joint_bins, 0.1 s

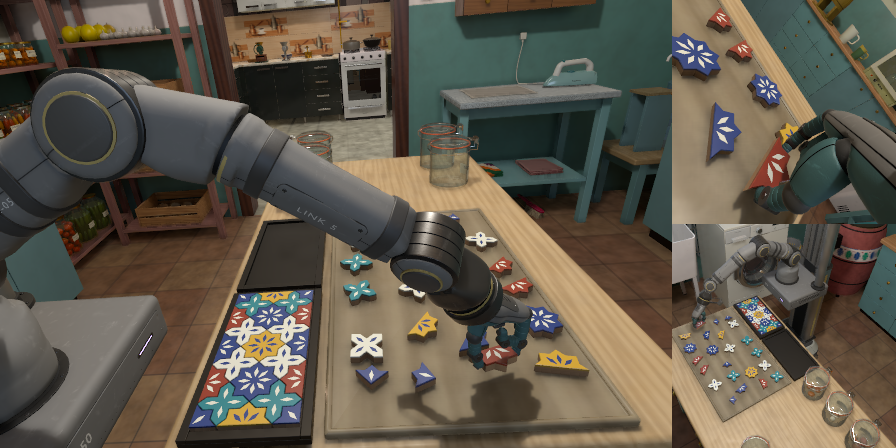R joints -7 52 -9 72 41 23 -47, 663 57 834, 2 0 -100, 95 30 2, 26, tips 13 13 104, 13 66 105, 5 37 56. Torso joints 508. Base. Camera 492 -325 1223, -4 90 -44, 100 1 -8

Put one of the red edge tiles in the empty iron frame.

132 117 140 145 129 124 114 36 128 128 128 128 128 128 128 128 128 128 128 128 128
